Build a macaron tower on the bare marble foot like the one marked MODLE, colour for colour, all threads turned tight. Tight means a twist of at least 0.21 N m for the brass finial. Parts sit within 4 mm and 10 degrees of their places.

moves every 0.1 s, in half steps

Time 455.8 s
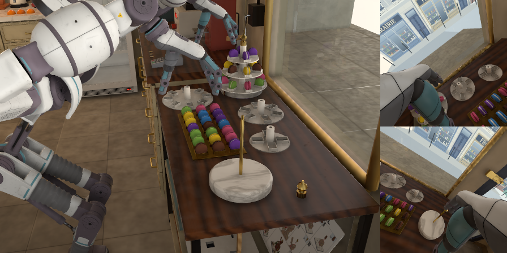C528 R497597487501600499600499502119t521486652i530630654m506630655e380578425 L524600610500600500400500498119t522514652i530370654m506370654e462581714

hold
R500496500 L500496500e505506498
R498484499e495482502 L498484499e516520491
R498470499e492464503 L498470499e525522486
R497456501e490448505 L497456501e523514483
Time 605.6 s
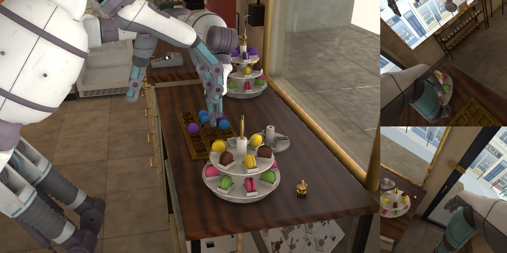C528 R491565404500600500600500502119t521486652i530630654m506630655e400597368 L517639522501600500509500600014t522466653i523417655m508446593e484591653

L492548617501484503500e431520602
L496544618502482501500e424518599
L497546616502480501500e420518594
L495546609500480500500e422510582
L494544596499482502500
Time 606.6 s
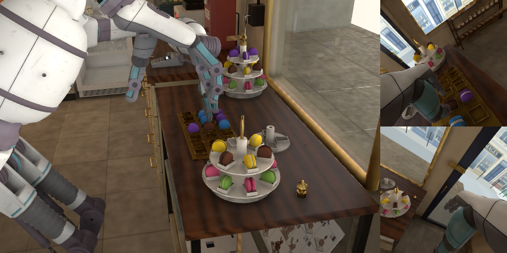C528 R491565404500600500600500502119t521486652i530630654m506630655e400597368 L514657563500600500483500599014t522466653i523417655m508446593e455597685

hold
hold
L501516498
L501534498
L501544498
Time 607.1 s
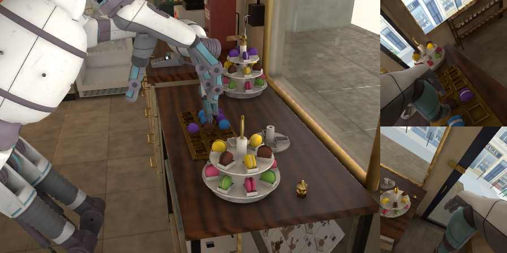C528 R491565404500600500600500502119t521486652i530630654m506630655e400597368 L514660563500600500483500598014t522466653i523417655m508446593e455599685

L500538500e501510498
L500524500
L500508500
hold
hold
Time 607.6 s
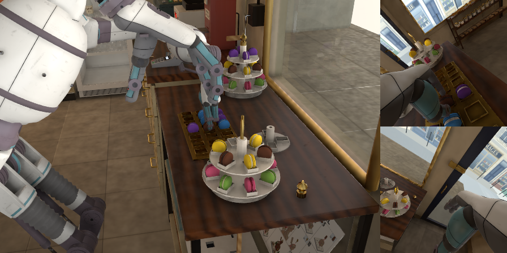C528 R491565403500600500600500502119t521486652i530630654m506630655e400596368 L514666563500600500483500599014t522466653i523417655m508446593e455600685

hold
Lt500498501i500505500
Lt500497501i500507500
Lt500496500i500507499
Lt500494500i501507500
Lt500496499i501504499
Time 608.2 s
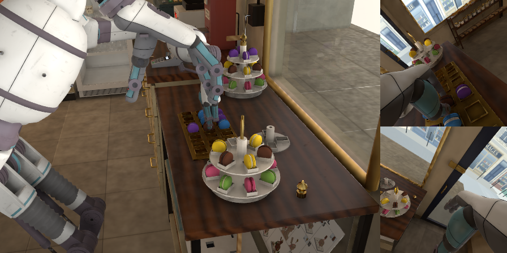C528 R491565404500600500600500502119t521486652i530630654m506630655e400596368 L514666563500600500483500598009t521464654i523423656m508446593e455600685

Lt500493498i501507498m500500496
hold
L500498500t501492498i501508498m500500496
L500484500500498500500m500500496
L500464500500496500500
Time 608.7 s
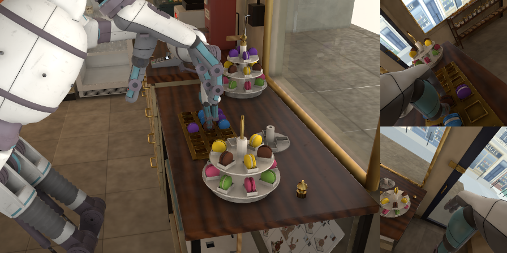C528 R491565404500600500600500502119t521486652i530630654m506630655e400596368 L514665563500600500482500598008t521463653i524423655m509446588e455600685

L502448488500484500500m500500496
L508444467500464500500
L516446442500448500500m500500496
L518452424500440500500e554472454
L523458412501438498500
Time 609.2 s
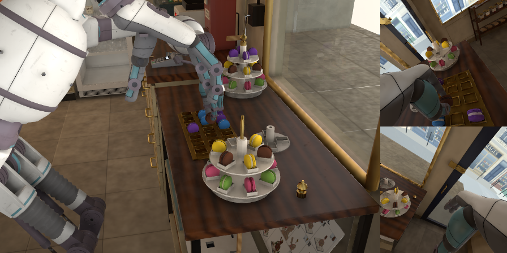C528 R490565404500600500600500502119t521486652i530630654m506630655e400596368 L517652553499600500452500588008t521463653i524424655m509445582e461594681

L524460404501438498500
L524462402501438498500
L525460400501436498500
L525464400501436498500e586482374
L524466398501436498500e583478365
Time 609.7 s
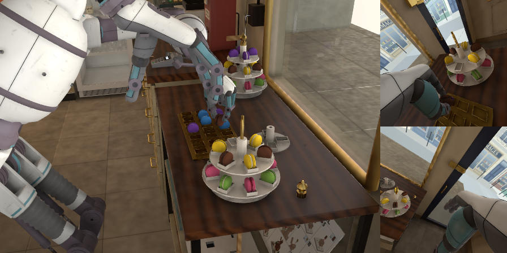C528 R491565404500600500600500502119t521486652i530630654m506630655e400596368 L523642529499600500413499550008t521463653i524423655m509445581e481591657

L526468399501436496500e577478354
L523474400501436498500e568482344
L524476404501438498500e555482343
L520488413503442499500e543488354
L516496429503452497500e530494377
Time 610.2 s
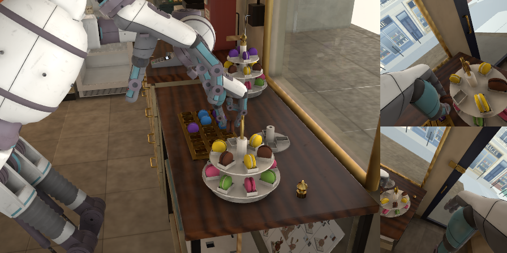C528 R491565403500600500600500502119t521486652i530630654m506630655e400596368 L529636505499600499400499498008t521463653i524423655m509445581e497587621

L513502449503464497500e518500408
L509504471501476498500e509502443
L504504489501488498500
L501502498
hold
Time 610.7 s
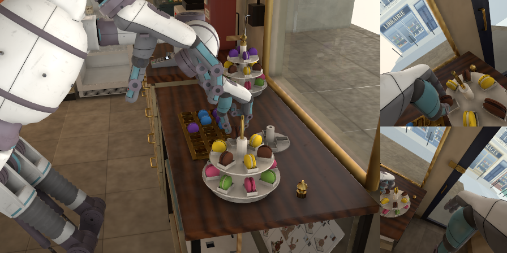C528 R491565404500600500600500502119t521486652i530630654m506630655e400596368 L531636498500600500402500479008t521463653i524423655m509445581e500587607

hold
L499510497500494500500e501496492
L497518497500490500500e501490485
L497524497500492500500e501486492
L501522498e501486498
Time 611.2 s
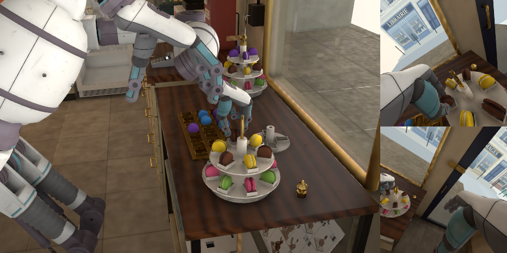C528 R491565403500600500600500502119t521486652i530630654m506630655e400597368 L531638498500600500403500475008t521463653i524423655m509445581e500585606

L504518501500504500500e500492506
L506506502500510500500t503492498m500499499
L506500502
L502502501
hold
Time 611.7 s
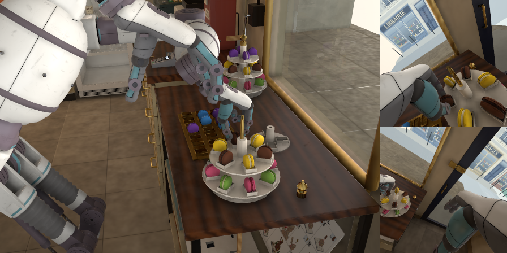C528 R491565404500600500600500502119t521486652i530630654m506630655e400597368 L532641498500600500402500479009t523463653i524423655m509444581e500584607

hold
Lt500492499
hold
hold
hold
